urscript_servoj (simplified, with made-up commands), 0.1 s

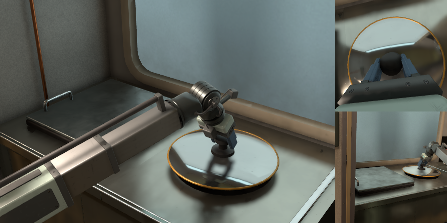R joints -27 103 108 174 10 -74 162, 805 429 47, 36 36 -86, 71 -70 0, 53. Camera 521 -681 730, 9 88 -46, 99 -11 -1
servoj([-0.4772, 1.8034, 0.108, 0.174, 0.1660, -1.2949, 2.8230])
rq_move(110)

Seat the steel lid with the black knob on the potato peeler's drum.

servoj([-0.4736, 1.7799, 0.106, 0.172, 0.1671, -1.2722, 2.8158])
rq_move(137)
